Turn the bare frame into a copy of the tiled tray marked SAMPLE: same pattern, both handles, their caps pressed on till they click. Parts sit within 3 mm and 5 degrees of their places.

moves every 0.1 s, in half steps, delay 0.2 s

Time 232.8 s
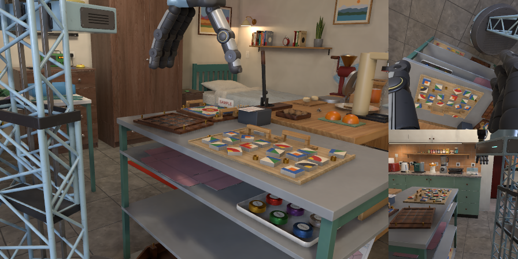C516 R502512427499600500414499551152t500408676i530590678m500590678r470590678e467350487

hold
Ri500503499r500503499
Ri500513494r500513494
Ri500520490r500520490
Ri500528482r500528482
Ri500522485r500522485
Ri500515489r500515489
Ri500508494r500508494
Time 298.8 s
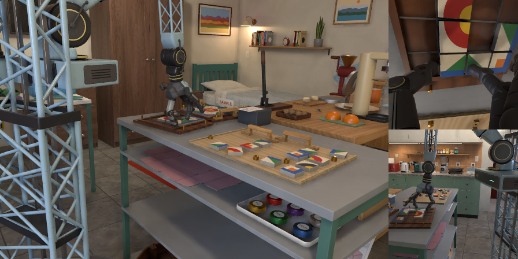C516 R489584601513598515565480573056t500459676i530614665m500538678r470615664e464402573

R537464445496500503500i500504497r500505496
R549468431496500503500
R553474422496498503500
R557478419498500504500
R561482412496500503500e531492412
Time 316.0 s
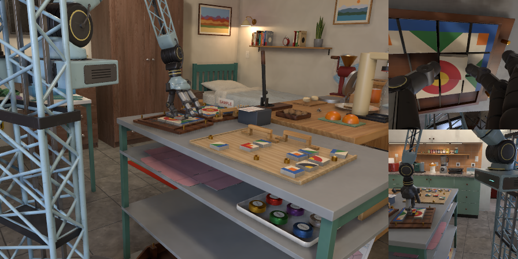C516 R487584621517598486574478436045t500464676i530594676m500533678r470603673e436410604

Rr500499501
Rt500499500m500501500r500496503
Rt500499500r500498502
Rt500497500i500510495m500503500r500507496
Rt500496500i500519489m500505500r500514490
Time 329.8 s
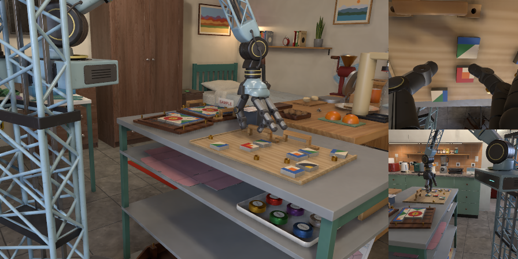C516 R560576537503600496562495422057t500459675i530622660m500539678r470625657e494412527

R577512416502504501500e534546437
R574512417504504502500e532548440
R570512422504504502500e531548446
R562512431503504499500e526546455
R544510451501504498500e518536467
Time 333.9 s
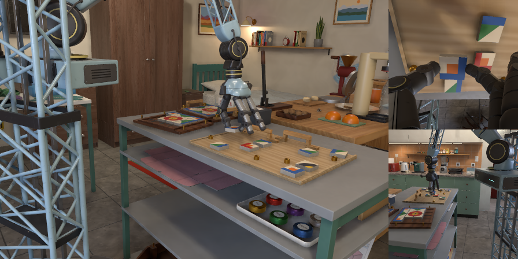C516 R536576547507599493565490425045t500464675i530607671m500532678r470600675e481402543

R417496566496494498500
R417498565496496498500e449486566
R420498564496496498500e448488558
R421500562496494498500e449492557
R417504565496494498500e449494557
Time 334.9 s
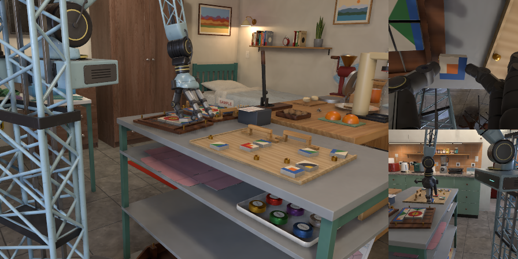C516 R491577583514598487572481433045t500464675i530607671m500532678r470600675e451397580

R451514537498496499500e457512545
R470510522e473510529
R488506509e489504512
Re499502502
R500500500e504500497
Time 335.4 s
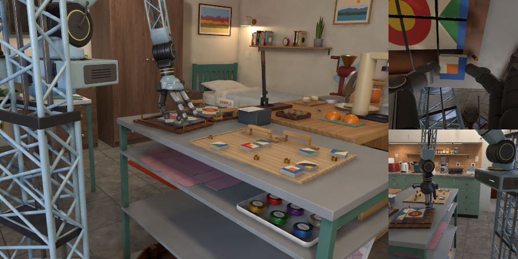C516 R480580592515598486574480436045t500464675i530607671m500532678r470600675e441400591

R500498500501500498500e502498496
hold
hold
hold
R503506499
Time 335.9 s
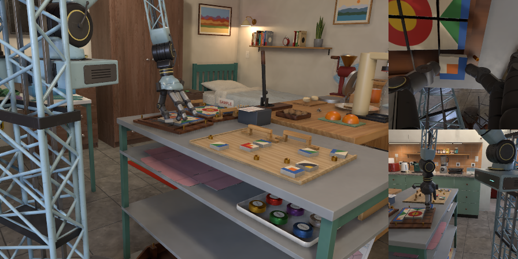C516 R480580592516598487574479436045t500464675i530607671m500532678r470600675e441400591

R503512499
R503516499
R502514501
R500510500
R500506500t500506499m500491498
R500504500t500502500i500501500m500497500
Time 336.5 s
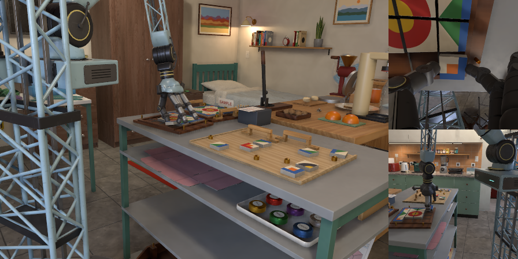C516 R480583592516598487574479436045t500464675i530607671m500532678r470600675e442403594

R500502500t500499500m500501500
hold
Rt500499500i500501500m500501500
Rt500499500i500498501
R500500500t500496500i500506496m500505500r500509494
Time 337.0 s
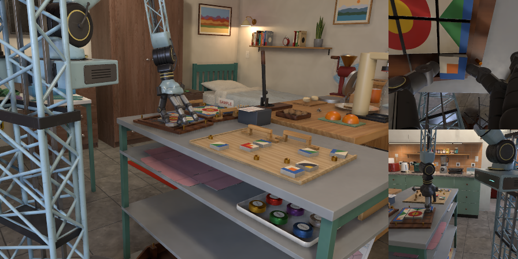C516 R480584592516598487574479436048t500462676i530607671m500534678r470600675e442404594

Ri500512491r500514491
Rt500497500i500513490r500519487
R500498500i500511491m500502500r500516489
R504488497i500508494r500512491
R510476494
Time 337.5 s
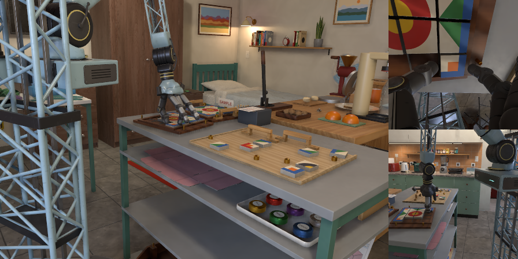C516 R480584592516598487574479436056t500459676i530617663m500538678r470615665e442404594

R527470483501502503500i500503497r500503497
R548472469
R571476457503504504500i500501499
R583478452504506505500r500504496e564486428
R588482445504506505500e561492433
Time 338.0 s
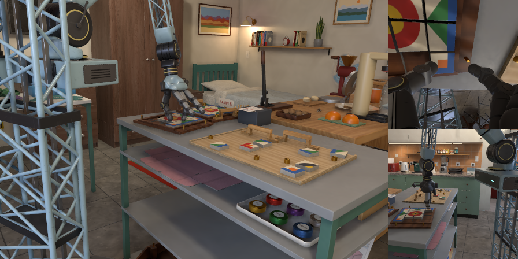C516 R488578587514598487573481435056t500459676i530624657m500538678r470622660e450398581

R591486445504506505500e559498437
R592490443504506505500e557504440
R592494443504506505500e553508444
R591498445505504503500e552514451
R591500445505504503500
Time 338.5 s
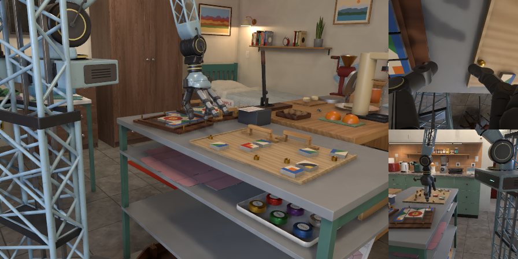C516 R512574572509599490570487430056t500459676i530625657m500538678r470622660e466398564

R591502445504506505500
R594504444504506505500
R591510445505506503500
R591512445504506502500
R591516445504504502500
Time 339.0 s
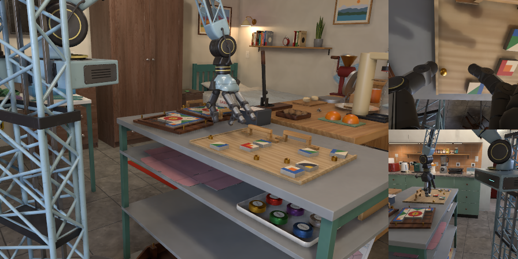C516 R537575557504600495567493426056t500459676i530625657m500538678r470622659e482404548

R591518445505504503500
R583518447505506503500e551542439
R573518453504506502500
R555516466504504500500
R536512481
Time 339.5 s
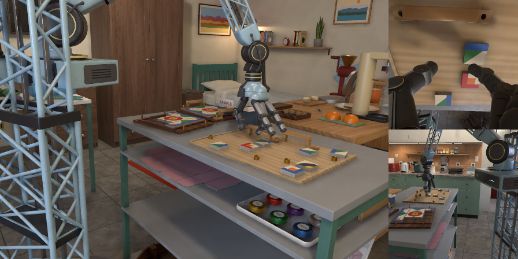C516 R560580542500600498563499422056t500459676i530625657m500538678r470622659e496416533

R517506489
R504502497
hold
hold
R501510498
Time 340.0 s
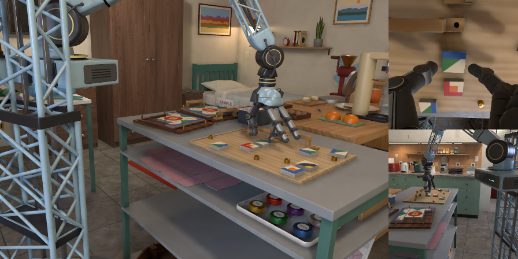C516 R567582539500600500562500422056t500459676i530625657m500538678r470622659e499419530

R501522498
R501528498
R500526500t500501500m500498500r500503497
R500518500t500505500m500495500
R500510500
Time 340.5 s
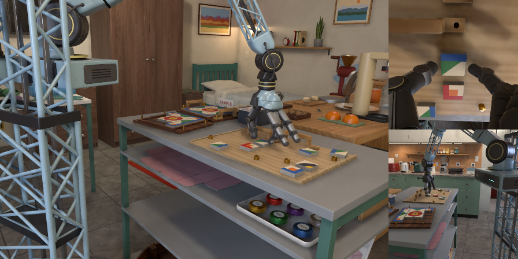C516 R567587538500600500562500422056t500459676i530625657m500538678r470622659e501422530

Rm500495500r500503497
Rt500505500m500495500
Rt500501500m500499500
Rt500502500i500499501m500495499r500503497
Rt500505499i500494505m500491498r500500499
R500496500t500507499i500493506m500487497r500496503
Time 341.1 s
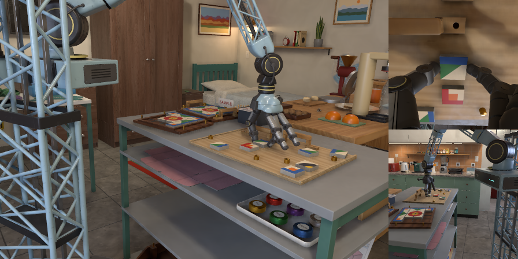C516 R567589538500600500562500422048t500464676i530624657m500534678r470620661e502423530

R500488500t500507498i500492506r500494505
R496478503500498500500t500509498i500492506m500488497r500494504
R491468509500496500500i500492506r500496503
R480464521498490499500i500492505m500488497r500497502
R461462538498480499500i500492505r500495503
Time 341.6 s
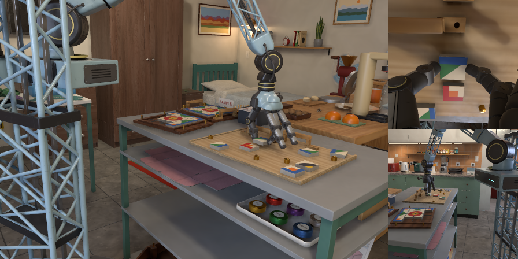C516 R566584539500600500563500423045t500464676i530614666m500533678r470611668e499420530

R444462554498472499500i500492505r500497502
R432464568496466498500i500492505r500497502
R426470574497464496500i500492505r500496502e452456538
R422474576497462496500i500492504r500498501e451460535
R421480575496462498500e454464539
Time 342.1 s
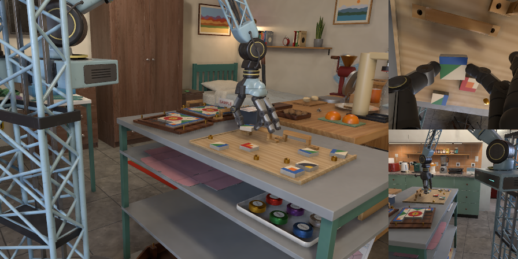C516 R551575554503600498582496442045t500464676i530602673m500533678r470606671e488408539

R422484576496462498500r500497501
R424490577497462496500i500497501
R422496576499462497500
R422498574499462497500r500495502
R422500574499462497500r500495502
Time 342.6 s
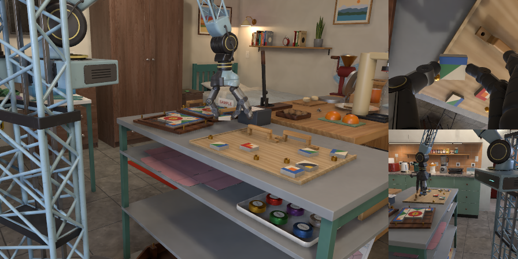C516 R531571575507600498597492475045t500464676i530595676m500533678r470601673e476400551

R422502576500462496500r500495502
R422506576500462496500
R423508575502464496500
R423508575502464496500
R422508574502462496500
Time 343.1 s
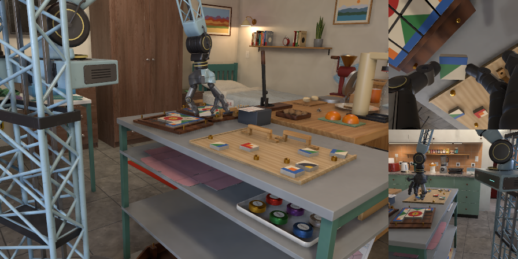C516 R510572596512599501599488511045t500464676i530594676m500533678r470596676e464397565

R422510574502462496500
R422512574502462496500
R423512575502462496500
R423512575502462496500
R423512575502462496500
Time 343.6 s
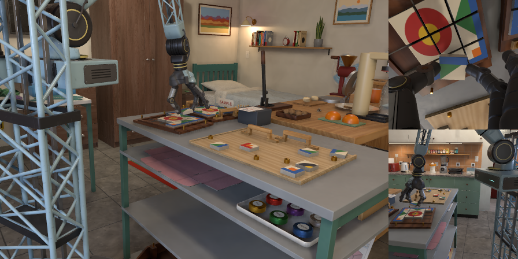C516 R489575616514599507588484545045t500464676i530594676m500533678r470596676e452398581

R427514572504464497500
R433514566504466497500
R444512554504472497500
R459510537503480499500
R477506522503488499500
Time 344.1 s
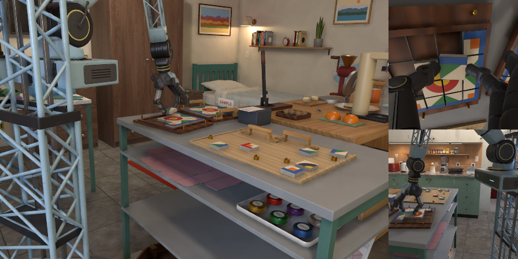C516 R470579635514598514568480570045t500464676i530594676m500533678r470596676e439401593

R493502508
hold
hold
R498506499
R496514500502500501500
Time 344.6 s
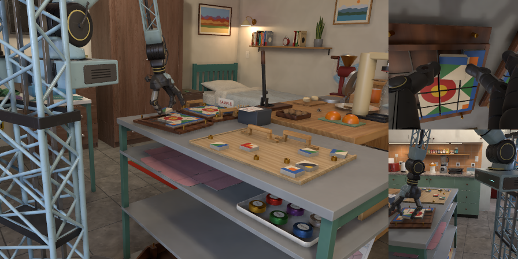C516 R467580637513598516565479574045t500464676i530594676m500533678r470596676e438402595

R496518500
R498516499
R500512500
R500506500t500506499m500491498
R501504498t500502500m500497500
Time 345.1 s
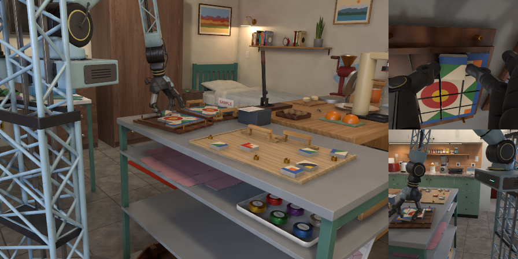C516 R467584637513598516565479573045t500464676i530594676m500533678r470596676e438405598

Rt500499500m500501500
R500502500
Rt500499500
Rt500499500m500500499
Rt500496500m500503500
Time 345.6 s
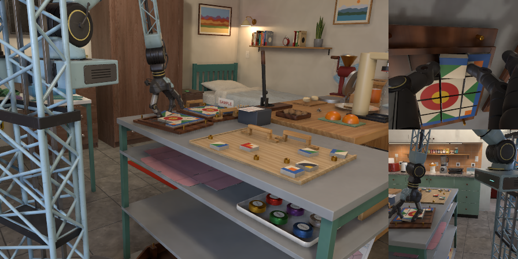C516 R467585637513598516565479573049t500463676i530594676m500535678r470596676e438406599

Rt500495500m500504500
Rt500496500i500511494m500504500r500511495
R501498498t500498500i500515492r500514492
R507488495r500513493
R516474488t500502500i500522485m500498500r500521485
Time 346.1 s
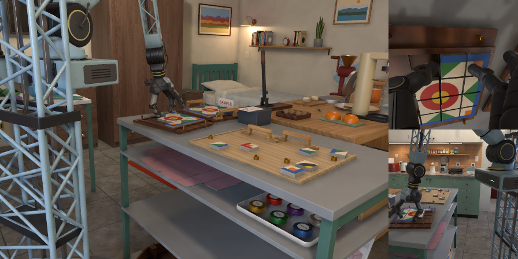C516 R467585637513598516565479573056t500459676i530602672m500539678r470604672e438405599

R536466472499500502500i500517488m500496500r500516488
R554468459497498501500t500501500i500514490m500499500r500513490
R570472449497498501500t500502500i500505496m500497500r500505496
R572478446t500501500m500501500
R574480442498500504500
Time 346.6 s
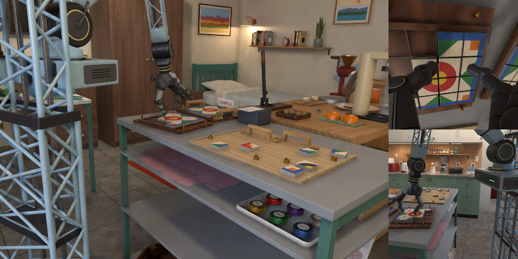C516 R478577629513598515564480574053t500460676i530625657m500537678r470625657e448399586

R577482442496498503500m500501500e565492426
R584484436496498503500e556494430
R587486436e552498433
R588488434499498502500e550500432
R588488434496498503500
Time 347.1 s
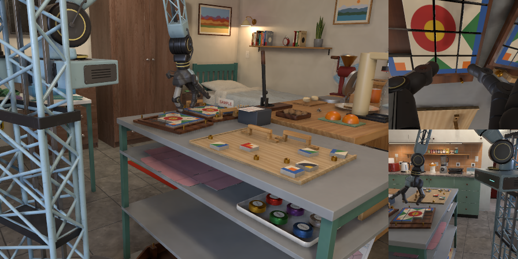C516 R499572612510599513563483575053t500461676i530624657m500537678r470625657e464397566

R589490432496498503500
R586492433
R588492434497498501500
R588492434
R588492434496498503500
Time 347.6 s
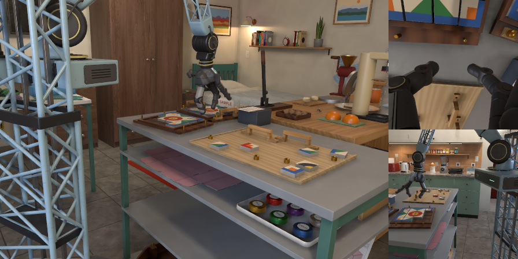C516 R523570594508599511562486577053t500461676i530624657m500537678r470625657e477399547

R589494432
R588496434497498501500
R586496433497498501500
R585496435497498501500
R588496434497500501500
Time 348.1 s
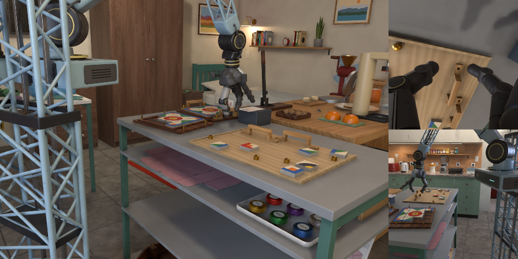C516 R547568576506599509561490579053t500461676i530624657m500537678r470625657e487405530

R588498434497500501500e534534450
R588498434497498501500
R588500434497498501500
R588502434497498501500
R587504436496498500500
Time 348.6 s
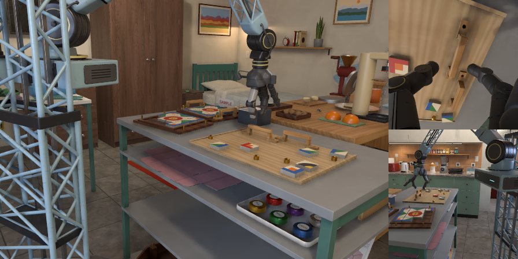C516 R570568558504600507560493580053t500461676i530624657m500537678r470625657e496414517

R586504433
R588506434497498501500
R589510432497498501500
R588514434497498501500e536566472
R585516435496498500500e537572474
